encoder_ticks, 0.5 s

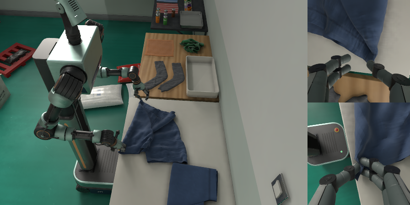R joints -39 8 120 23 -69 8, 245 -199 33, 19 28 -94, 98 -17 14, 0, tips 0 -4 144, 12 9 146, -12 9 146. L joints -24 1 118 6 -78 -6, 350 222 64, 28 -8 -96, -95 10 -29, 31, tips 0 24 146, 12 -24 147, -12 -23 147. Torso joints 832. Base. Camera 490 -961 1336, -3 67 -74, 100 6 1
1608,2138,3408,2308,1261,2139,0,0,-4,144,12,9,146,-12,9,146,1777,2061,3390,2113,1161,1978,31,0,24,146,12,-24,147,-12,-23,147,832,0,0,2048

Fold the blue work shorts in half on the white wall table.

1589,2164,3412,2346,1313,2119,0,0,23,126,12,-12,135,-12,-13,135,1851,2053,3413,2102,1046,2093,30,0,24,145,12,-24,147,-12,-23,147,832,0,0,2048
